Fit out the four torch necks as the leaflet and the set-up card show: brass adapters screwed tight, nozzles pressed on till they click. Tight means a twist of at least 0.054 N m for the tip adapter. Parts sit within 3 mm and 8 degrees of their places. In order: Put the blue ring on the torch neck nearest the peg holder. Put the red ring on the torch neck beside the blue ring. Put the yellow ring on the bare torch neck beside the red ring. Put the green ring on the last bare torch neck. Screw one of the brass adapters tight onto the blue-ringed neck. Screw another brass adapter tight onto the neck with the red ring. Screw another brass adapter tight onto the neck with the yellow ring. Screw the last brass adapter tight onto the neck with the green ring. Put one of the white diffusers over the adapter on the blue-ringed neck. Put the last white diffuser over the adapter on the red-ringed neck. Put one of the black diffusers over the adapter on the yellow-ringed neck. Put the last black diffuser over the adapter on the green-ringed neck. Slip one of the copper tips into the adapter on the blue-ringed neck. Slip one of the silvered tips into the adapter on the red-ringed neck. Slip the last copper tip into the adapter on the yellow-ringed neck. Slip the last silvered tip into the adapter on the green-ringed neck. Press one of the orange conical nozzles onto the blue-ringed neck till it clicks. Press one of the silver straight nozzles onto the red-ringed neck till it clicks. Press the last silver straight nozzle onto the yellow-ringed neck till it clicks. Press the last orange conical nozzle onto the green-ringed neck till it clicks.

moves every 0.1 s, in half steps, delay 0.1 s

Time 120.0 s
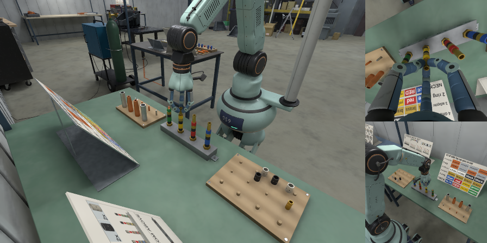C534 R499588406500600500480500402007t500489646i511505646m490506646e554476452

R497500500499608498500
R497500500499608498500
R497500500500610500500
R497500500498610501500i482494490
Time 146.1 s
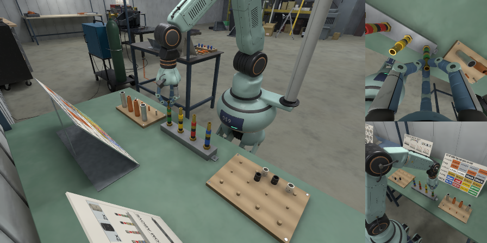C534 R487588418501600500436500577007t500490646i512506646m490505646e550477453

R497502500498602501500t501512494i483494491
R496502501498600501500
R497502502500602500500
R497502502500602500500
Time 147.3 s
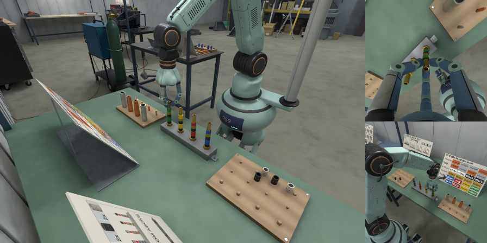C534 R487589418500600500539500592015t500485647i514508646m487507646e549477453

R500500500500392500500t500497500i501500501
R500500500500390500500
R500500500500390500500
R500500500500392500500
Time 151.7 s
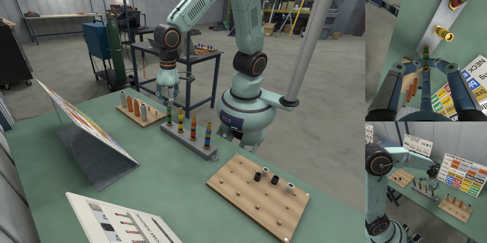C534 R487589418500600500423500436007t500489646i510505647m490506646e549477453

R500498500499610498500
R500498500499610498500
R500498500500608500500
R500498500500608500500
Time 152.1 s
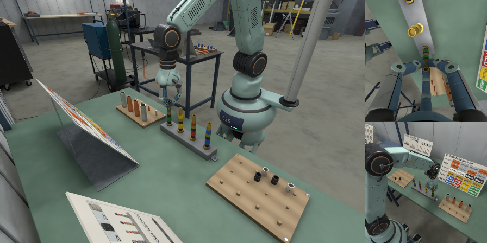C534 R487589418500600500401500513007t500489646i510505647m490506646e549477453

R500498500498610501500
R500498500498608501500
R500498500500610500500
R500498500499608498500
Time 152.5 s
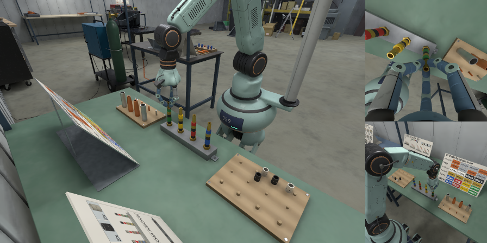C534 R487589418500600500444500583007t500489646i510505647m490506646e549477453

R500498500500608500500
R500498500500610500500
R500498500498610501500
R500498500498610501500
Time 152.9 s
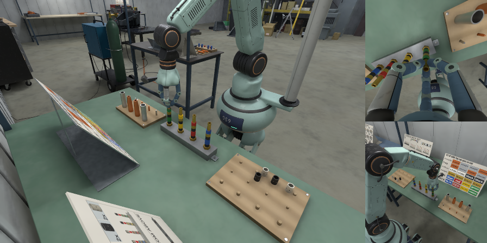C534 R487589418500600500522500597007t500489646i510505647m490506646e549477453

R500498500500604500500t500509496i487494493m512493493
R500498500500566500500t500503499i495498498m504497498
R500498500500520500500t500499500i501501500m499501500
R500500500500462500500t500497500i503501500m497501500
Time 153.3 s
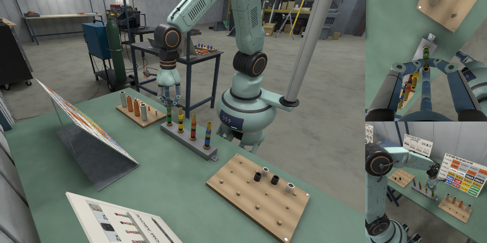C534 R487589418500600500574500567008t500488647i511506647m489506647e549477453

R500500500500414500500t500495499i504502499m496502499
R500500500500394500500t500494499i505503499m495503499
R500500500502390499500t500496500m496502500
R500500500503390500500i502502500
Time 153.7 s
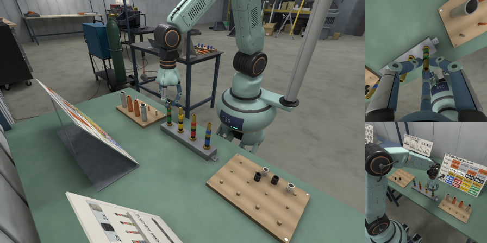C534 R487589418500600500519500598018t500482646i515508646m485509646e549477453

R500500500501390502500m500500501
R500500500500392500500
R500500500500392500500
R500500500500392500500
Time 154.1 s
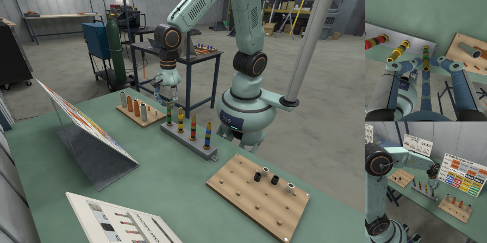C534 R487589417500600500440500580021t500481646i516509646m484509647e549477453

R500500500500390500500
R500500500502390499500
R500500500502390499500
R500500500500392500500
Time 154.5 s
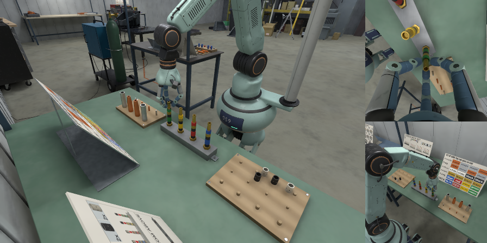C534 R487589417500600500400500508021t500481646i516509646m484509647e549477453

R498500501500392500500
R500500500501388502500
R500500500501390502500
R500500500500392500500
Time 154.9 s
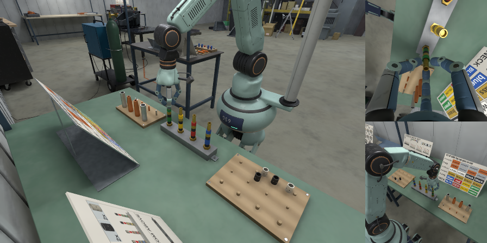C534 R487589417500600500427500432021t500481646i516509646m484509647e549477453

R500500500502390499500
R500500500503392500500
R500500500501390502500
R500500500500392500500
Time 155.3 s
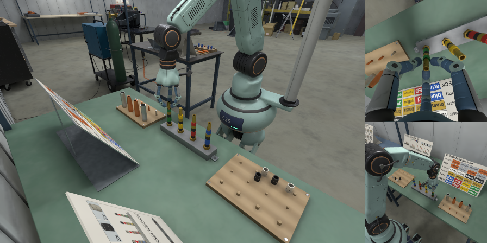C534 R487589418500600500500500400021t500481646i516509646m484509647e549477453

R500500500500390500500
R500500500500392500500
R500500500501390502500
R500500500501388502500
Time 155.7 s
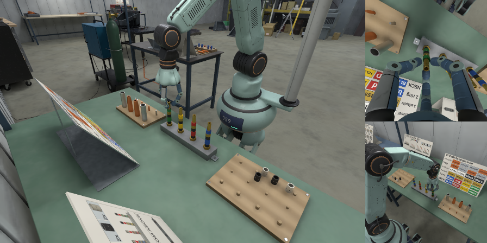C534 R487589418500600500574500433021t500481646i516509646m484509647e549477453

R500500500502388499500t500504500i496498500m505497499
R500500500502392499500
R500500500501398502500t500504500i496498500m505497500
R500500500500438503500t500504500i496498500m504498500
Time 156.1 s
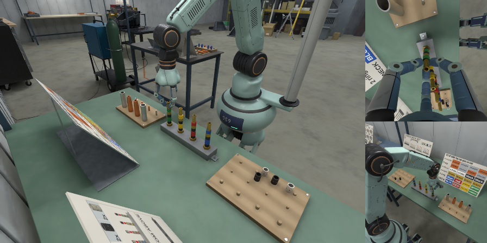C534 R487589418500600500600500510014t500485646i513508646m488507646e549477453

R500500500500476500500t500504500i496498500m500501500
Rt500504500i498499500
Rt500501500m503499499
R500500500500508500500t500504498i493496496m509495496
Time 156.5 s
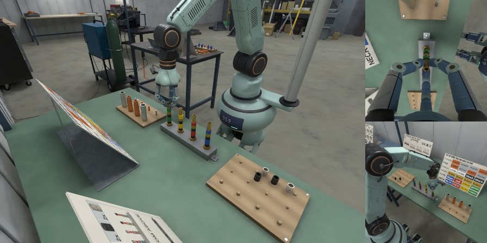C534 R487589418500600500596500529010t500488647i511507647m488507647e549477453

R501500502500548500500t500507496i489493493m514492493
R500500500498588501500t500508495i488493493
R500500500498604501500t500509495m513492493
R500500500499608498500t500510495i486493492m514491492
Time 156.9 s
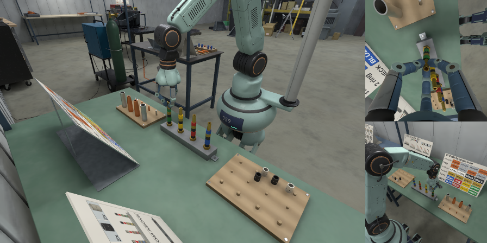C534 R487589417500600500599500484008t500488646i511506646m490506646e549477453

R500500500499610498500t500511494i485492491m515490490
R500500500500610500500i484492490
R500500500500608500500m515490490
R500500500499608498500
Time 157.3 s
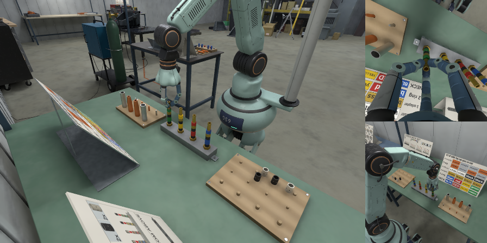C534 R487589417500600500554500416007t500488646i510506646m491505646e549477453

R500498500499608498500
R500498500500608500500
R500500500500610500500
R500500500498608501500
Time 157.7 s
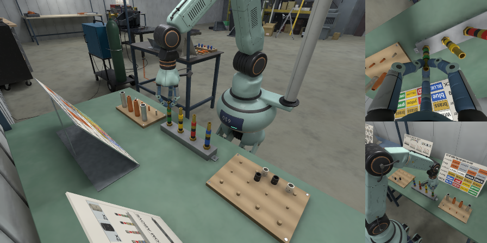C534 R487589418500600500476500403007t500488646i510506646m490505646e549477453

R500498500498610501500
R500498500499610498500
R500500500499612498500
R500500500500612500500
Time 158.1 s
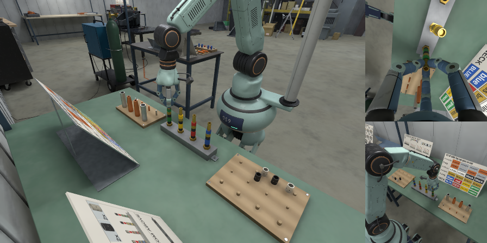C534 R487589418500600500412500453007t500488646i510506646m490505646e549477453

R500498500500608500500
R500498500498608501500
R500500500498608501500
R500500500497608500500
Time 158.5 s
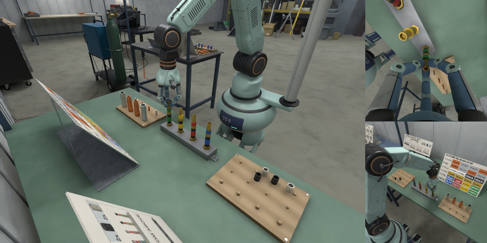C534 R487589418500600500406500534007t500488646i510506646m490505646e549477453

R500498500499608498500
R499498498500610500500
R499500498500610500500
R500500500498608501500
